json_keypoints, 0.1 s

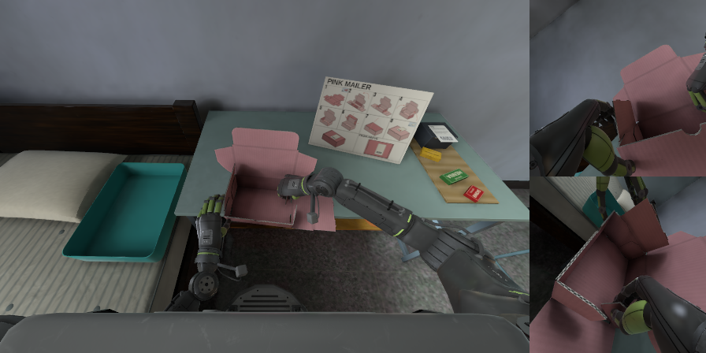R 465 -91 823, 28 -12 -95, 30 95 -4, 0, tips 17 45 121, 21 57 125, 4 56 125, -13 52 121, -28 55 109. L 388 132 868, 85 -15 -50, -52 -17 -83, 77, tips 15 1 124, 21 -93 125, 4 -90 125, -13 -90 122, -27 -91 109. Base. Head 0 53. Camera 95 0 1434, 61 0 -79, 0 -100 0
{"right": {"points": [432.3, -76.1, 937.4, 462.5, -100.5, 823.4, 468.4, -81.4, 822.7], "thumb": [16.6, 44.7, 121.5], "index": [21.0, 56.9, 124.9], "middle": [3.6, 55.7, 124.5], "ring": [-12.7, 52.3, 121.4], "little": [-27.7, 54.7, 109.4]}, "left": {"points": [286.3, 150.0, 928.3, 363.0, 124.2, 827.2, 413.8, 140.5, 908.2], "thumb": [14.9, 0.5, 123.7], "index": [20.9, -93.1, 124.9], "middle": [3.8, -89.7, 125.5], "ring": [-12.7, -90.4, 121.8], "little": [-27.3, -90.8, 108.6]}, "base": [0.0, 0.0, 0.000], "head": [0.001, 0.918]}

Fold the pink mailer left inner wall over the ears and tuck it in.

{"right": {"points": [431.8, -75.4, 936.4, 461.6, -99.8, 822.3, 467.5, -80.7, 821.5], "thumb": [16.5, 72.1, 106.2], "index": [19.1, 30.6, 110.6], "middle": [3.8, 52.7, 123.2], "ring": [-11.7, 49.5, 120.4], "little": [-27.8, 54.8, 109.4]}, "left": {"points": [286.5, 150.2, 928.3, 362.1, 124.2, 825.6, 415.0, 141.1, 909.9], "thumb": [14.9, 3.5, 123.6], "index": [21.4, -94.1, 124.6], "middle": [3.9, -90.4, 125.2], "ring": [-12.8, -90.6, 121.7], "little": [-27.8, -92.6, 108.6]}}
